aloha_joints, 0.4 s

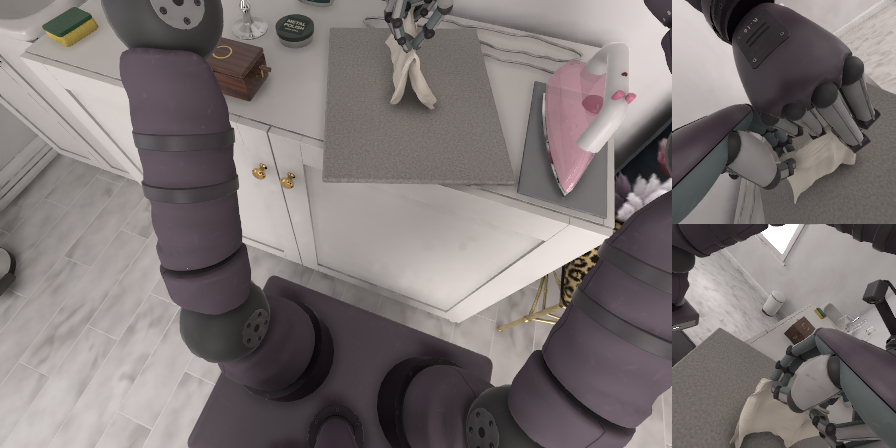R joints -10 40 45 60 -8 83 -58, 550 89 1023, -1 4 -100, -29 96 4, 0, tips 16 37 139, 24 50 141, 7 47 140, -9 36 57, -23 36 52. L joints 0 30 26 61 0 76 -55, 637 117 1016, 1 -2 -100, -27 96 -2, 0, tips 16 -38 138, 24 -51 140, 6 -51 139, -9 -36 58, -23 -35 52. Torso joints 332. Camera 33 23 1357, 43 17 -89, 36 -93 0
[0.007, 0.516, 0.451, 1.065, -0.006, 1.333, -0.964, 0.00, 0.016, -0.038, 0.138, 0.024, -0.051, 0.140, 0.006, -0.051, 0.139, -0.009, -0.036, 0.058, -0.023, -0.035, 0.052, -0.171, 0.706, 0.794, 1.052, -0.132, 1.449, -1.013, 0.00, 0.016, 0.037, 0.139, 0.024, 0.050, 0.141, 0.007, 0.047, 0.140, -0.009, 0.036, 0.057, -0.023, 0.036, 0.052, 0.332]

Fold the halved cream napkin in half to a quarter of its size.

[0.033, 0.503, 0.457, 1.006, 0.001, 1.412, -0.981, 0.00, 0.016, -0.044, 0.136, 0.023, -0.047, 0.139, 0.006, -0.048, 0.138, -0.009, -0.036, 0.058, -0.023, -0.035, 0.052, -0.258, 0.750, 0.799, 0.927, -0.169, 1.512, -0.957, 0.00, 0.016, 0.045, 0.136, 0.022, 0.044, 0.139, 0.006, 0.044, 0.138, -0.009, 0.036, 0.058, -0.023, 0.035, 0.053, 0.332]
